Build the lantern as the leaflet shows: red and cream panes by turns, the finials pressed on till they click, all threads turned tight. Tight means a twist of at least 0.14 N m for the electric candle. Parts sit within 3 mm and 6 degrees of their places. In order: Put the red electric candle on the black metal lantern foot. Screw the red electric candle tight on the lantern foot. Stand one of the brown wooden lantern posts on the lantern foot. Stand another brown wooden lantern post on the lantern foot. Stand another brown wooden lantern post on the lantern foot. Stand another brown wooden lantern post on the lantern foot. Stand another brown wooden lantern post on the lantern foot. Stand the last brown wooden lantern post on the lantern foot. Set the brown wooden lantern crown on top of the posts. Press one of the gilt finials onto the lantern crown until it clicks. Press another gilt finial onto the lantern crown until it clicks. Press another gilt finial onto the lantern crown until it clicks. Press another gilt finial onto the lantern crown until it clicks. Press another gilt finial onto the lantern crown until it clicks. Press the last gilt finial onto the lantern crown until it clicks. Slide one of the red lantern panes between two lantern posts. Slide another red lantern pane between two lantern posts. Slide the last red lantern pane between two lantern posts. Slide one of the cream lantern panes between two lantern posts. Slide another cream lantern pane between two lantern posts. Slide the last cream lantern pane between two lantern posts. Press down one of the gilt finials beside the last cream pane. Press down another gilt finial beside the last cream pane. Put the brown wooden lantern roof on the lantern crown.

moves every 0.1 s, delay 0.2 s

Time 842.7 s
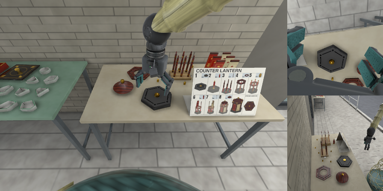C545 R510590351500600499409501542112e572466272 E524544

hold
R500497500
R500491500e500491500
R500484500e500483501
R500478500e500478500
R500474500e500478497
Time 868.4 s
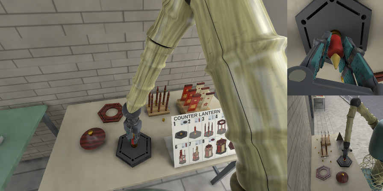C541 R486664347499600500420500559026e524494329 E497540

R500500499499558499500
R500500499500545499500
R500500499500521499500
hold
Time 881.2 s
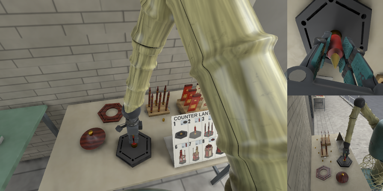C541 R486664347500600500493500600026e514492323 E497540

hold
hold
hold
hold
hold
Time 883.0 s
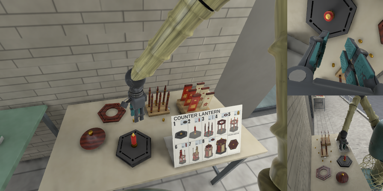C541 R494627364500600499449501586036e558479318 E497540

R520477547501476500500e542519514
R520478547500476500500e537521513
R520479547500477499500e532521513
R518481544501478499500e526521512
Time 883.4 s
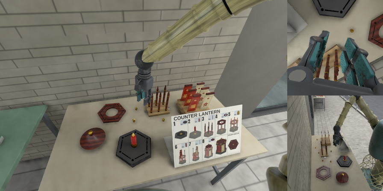C541 R504617385500600499421500562036e578488325 E497540

R518486542501479500500
R517498541501480500500
R516511539501481500500
R512526531501481499500e507530521
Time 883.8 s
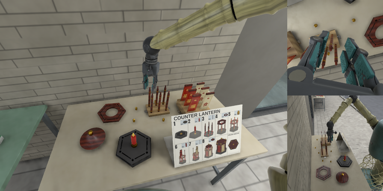C541 R512612404500600499406500533036e588498331 E497540

R508535521501482499500e506530521
R504533510501488500500
R500525503501494500500
R498514499
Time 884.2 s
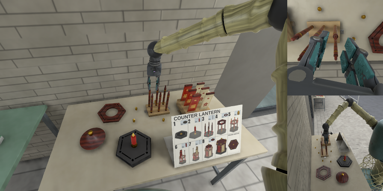C541 R517625414500600499400500508036e591511339 E497540

hold
hold
hold
R499516500
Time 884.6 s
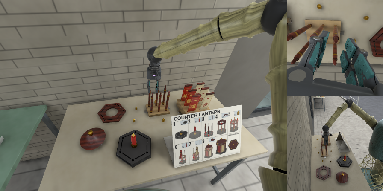C541 R517629414500600500400501506036e590512340 E497540

R498531500e496516511
R498538500499500500500
R499536501
R500532500
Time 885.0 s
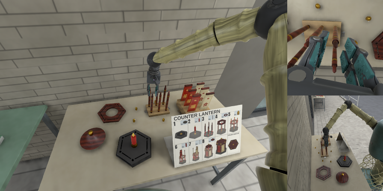C541 R516642414501600499400501506036e588517344 E497540

R499525499
R499513499e500508504
R500504499
hold
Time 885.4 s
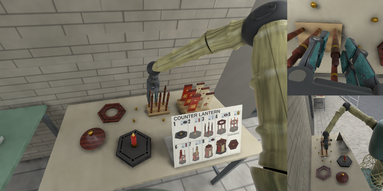C541 R516651414500600499400501506036e586522347 E497540

R500499500500500500464
hold
R499500500
hold
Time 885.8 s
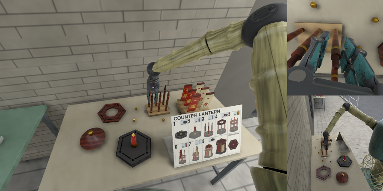C541 R516651415500600499400501506013e587523348 E497540

hold
hold
R500489500
R500476499
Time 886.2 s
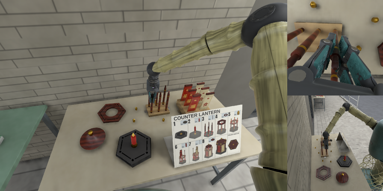C541 R516651414500600499400501506011e586523348 E497540

R499464496
R498459493e508479485
R495461483500500500500e509478483
R492468471e507475482
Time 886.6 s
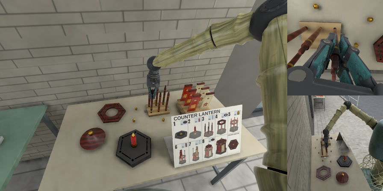C541 R516636413500600499400500506011e589515343 E497540

R491479461e505475482
R491490454e503478483
R491497449e503479483
R492498446e502479482
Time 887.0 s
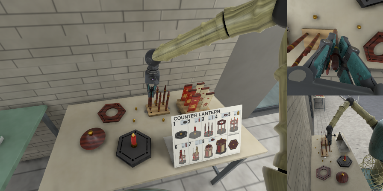C541 R512627394500600500400500506011e591504334 E497540

R493498444e501479482
R492498443e499480483
R491498444e495480484
R489499445e492481484
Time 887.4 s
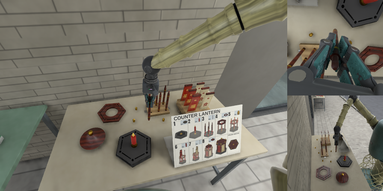C541 R508626373500600500400500507011e591494326 E497540

R486498446e488482485
R483498446e483481487
R479498447e476482489
R475500450e470484491
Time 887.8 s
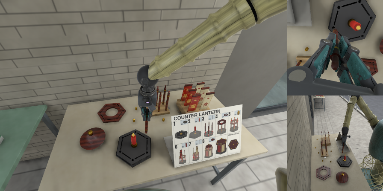C541 R501625346500600500400500507011e584485319 E497540

R472505457e465488495
R472511464e460493500
R476523473e455500507
R481533481499501501500e451506512
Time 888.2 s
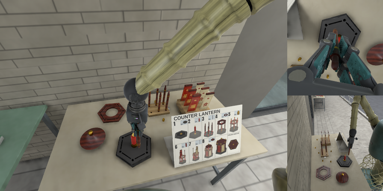C541 R491627330501600500400501507011e568478316 E497540

R488533490e460509512
R495526496e471508509
R500514499
R500504500
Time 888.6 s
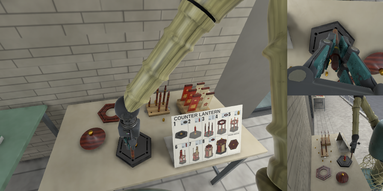C541 R486641324500600499400500507011e550481321 E497540

hold
hold
R499507500
R498514501
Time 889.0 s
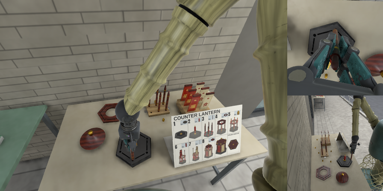C541 R486641325500600500400500507011e549482321 E497540

R498516501
R499514500e485506504
R500508500
hold
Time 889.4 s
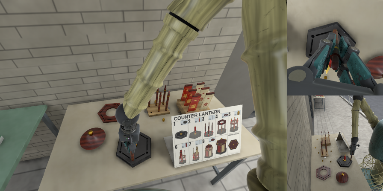C541 R485648325500600499400500507011e542484323 E497540

hold
hold
R500501500500500500521
hold
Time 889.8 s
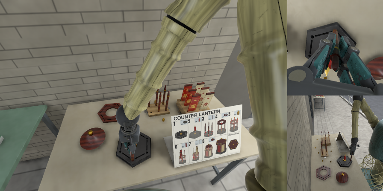C541 R485648325500600499400500507011e542484323 E497540

hold
hold
hold
hold
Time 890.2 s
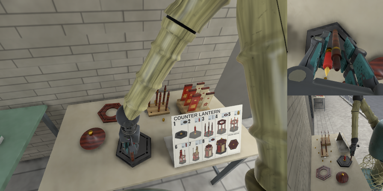C541 R485648325500600499400500507032e542484323 E497540

hold
R500482500
R499464500e537487489
R501453499e547486486
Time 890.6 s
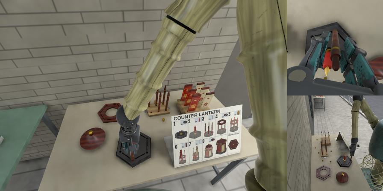C541 R485645325500600500400500507032e545483322 E497540

R502449501e549487483
R503452508e548491485
R506457516500500499504e545497489
R513469527e541504496
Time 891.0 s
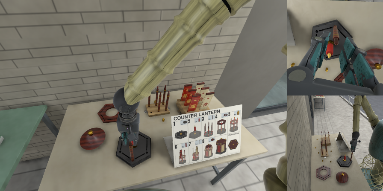C541 R486624327500600500400500507032e566477315 E497540

R518480537e537509502
R521490545e532514507
R523497550e528516510
R524500551e524517511
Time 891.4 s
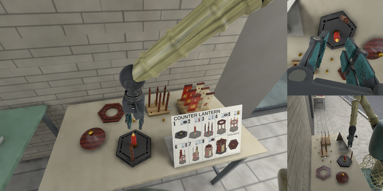C541 R493614341500600499400500507036e582481315 E497540

R524499551e521517510
R523499550e519517510
R523500550e517517510
R524500551e514516510
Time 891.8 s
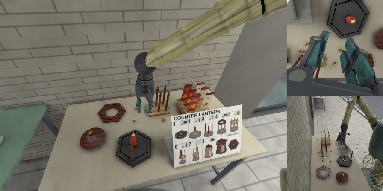C541 R504614364500600499400500507036e593489320 E497540

R524499551e512516511
R524499551501499500500e510517511
R524500551e508517512
R523500550e506518513
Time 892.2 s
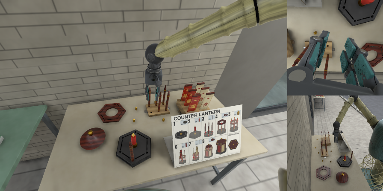C541 R517614389499600499400500507036e600497325 E497540

R523500549e503518513
R521506546e501519514
R518514541e498520516
R514525531e496521517
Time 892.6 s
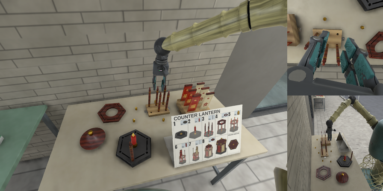C541 R527615409499600498400499507036e602505330 E497540

R509534521e496520516
R504533511e496517514
R501526504e496512510
R499514500e497505504
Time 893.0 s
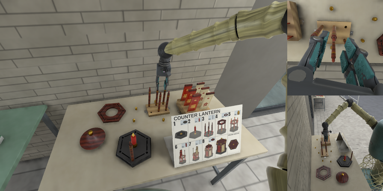C541 R531628417500600498400500506036e601514337 E497540

R499504499e499501501
hold
hold
R499514500
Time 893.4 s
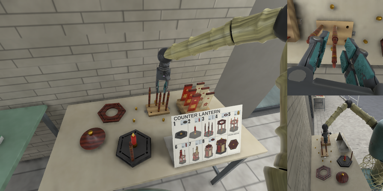C541 R531631417500600499400500507036e600516339 E497540

R499527500
R500533500e497516510
R500533499e497516510
R500528499e496514509
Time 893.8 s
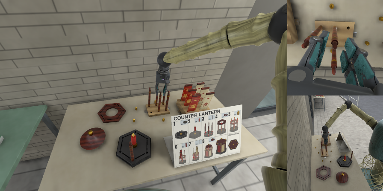C541 R531642417500600499400500506036e599520341 E497540

R499522499e497511507
R499511500
R500503500
hold
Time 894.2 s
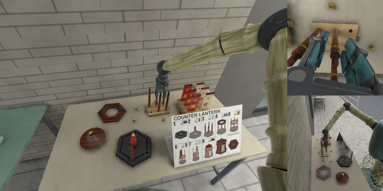C541 R531650417500600499400500506036e598525344 E497540

R500500499500500500464
hold
hold
R499499500
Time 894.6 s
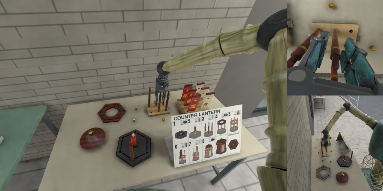C541 R531651417500600499400500506015e598525344 E497540

hold
hold
hold
R500489500
R500477499
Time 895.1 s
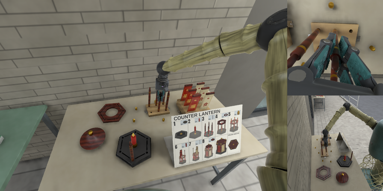C541 R531650417500600499400500506011e597525345 E497540

R498465498e504484490
R494459497e503482489
R485462493e496481491
R475469488e489482493
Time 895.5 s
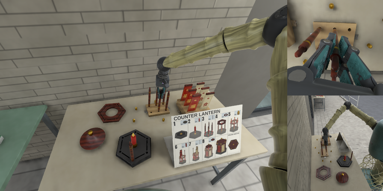C541 R530637417500600500400500506011e599518340 E497540

R466479483e483484496
R462489476e480486499
R460495469e478486499
R460497465e478485498
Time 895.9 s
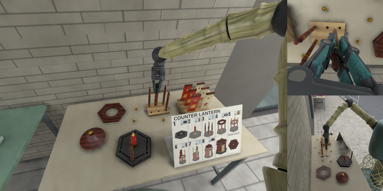C541 R516627409500600499400500507011e592510338 E497540

R463499461e479485496
R466498458e481484494
R469498455e482485493
R471498454e481484492
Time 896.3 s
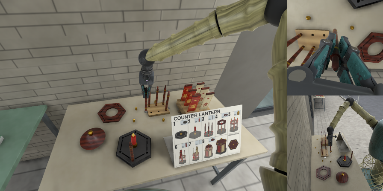C541 R501626395500600500400500507011e583503336 E497540

R473498453e481484491
R474498452e480484491
R475499452e479484490
R475498452e477484490
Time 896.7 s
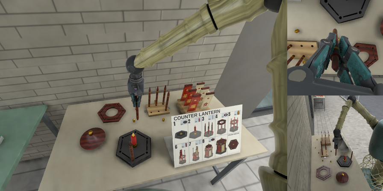C541 R488625375500600500400500507011e573495332 E497540

R474498452e475485490
R474499453e473486489
R475505457e471491492
R477512463e468495496
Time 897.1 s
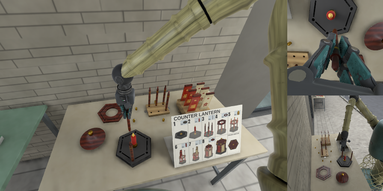C541 R475625351500600500400500507011e561487327 E497540

R481523472e466502502
R486533480499501500500e465508507
R492532490e472511508
R497524497e481509507
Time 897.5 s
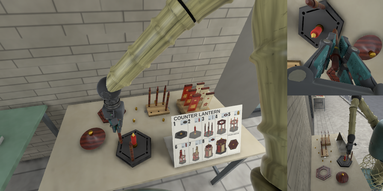C541 R467635338501600500400501507011e546487327 E497540

R500513499
hold
hold
hold
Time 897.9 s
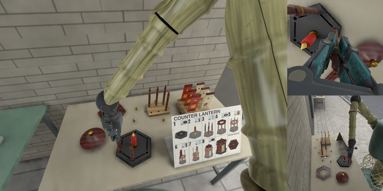C541 R466642337500600499400501507011e540490329 E497540

R499507500
R499515500
R499517500
R500514500
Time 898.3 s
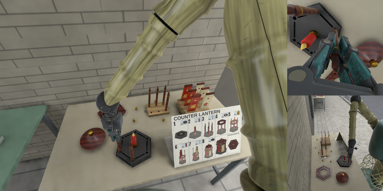C541 R466644337500600499400500508011e537491330 E497540

R500508500
hold
hold
R500501500
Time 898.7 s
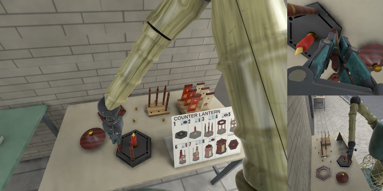C541 R466648337500600500400500507011e535493331 E497540

R500500500500500500521
hold
hold
hold
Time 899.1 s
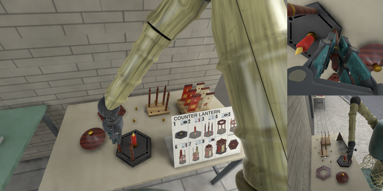C541 R466648337500600499400500508025e535493330 E497540

hold
hold
hold
R500484500e514495497
R500467500e527488492
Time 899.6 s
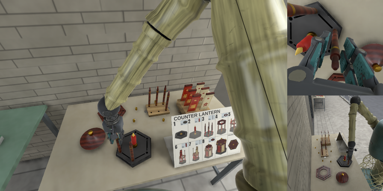C541 R466648337500600500400500507032e535492330 E497540

R501455500e533483488
R501450500e534482486
R502453505e534485488
R505459512500499500504e532491491
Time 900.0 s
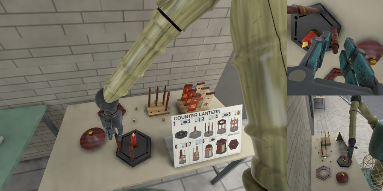C541 R466633337500600500400500507032e548485325 E497540

R510468523e532498497
R515477531e531504503
R519488540499499499500e528510508
R521495545500498499500e525514511
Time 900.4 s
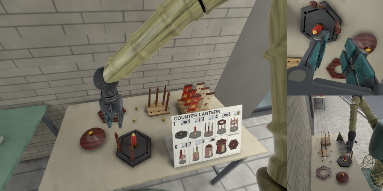C541 R470615346500600500400500506036e562484323 E497540

R522499547500498500500e523515512
R523500548e521516512
R522499547501498500500e519516511
R522499547e518516511
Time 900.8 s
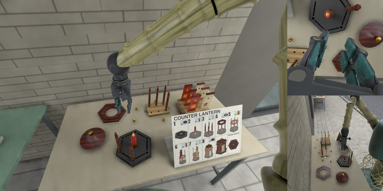C541 R480614367500600499400500504036e573491328 E497540

R522499548501499499500e515516511
R523500548501498499500e513517510
R523500547e512517510
R522499547501499500500
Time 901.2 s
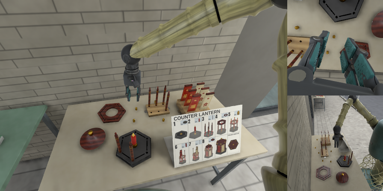C541 R491614388500600499400500501036e581499333 E497540

R522499548501498500500
R522500548e506519512
R521500547501499500500e505520512
R521501545501498500500e502518512
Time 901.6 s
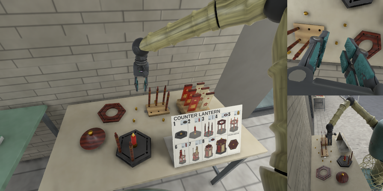C541 R500614406500600499400500499036e585507339 E497540

R519507540e500519513
R516515535501499500500e498521514
R511526527e496522513
R507533518e496521512
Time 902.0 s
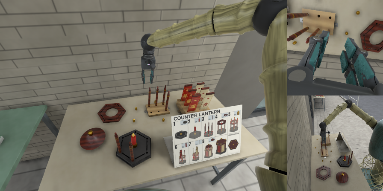C541 R509616425500600499400500497036e586516344 E497540

R503531508e496517510
R500524502e497511507
R499513499
hold
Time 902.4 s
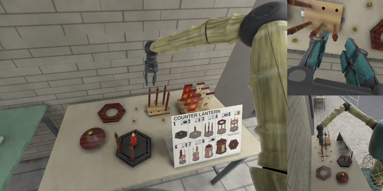C541 R513629432500600499400500496036e584524349 E497540

hold
hold
R500513500
R500527500
